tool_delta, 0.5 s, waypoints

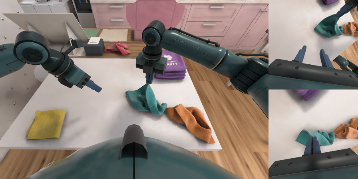R 69 369 377, 3 100 3, 91 -2 -42, 4. L -154 328 306, 41 88 24, 70 -14 -70, 47. Base. Head 0 49. Camera 1289, 0 75 66, 100 0 0

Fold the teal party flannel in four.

R484510450508507465503 L498503488490519516503 B500499500
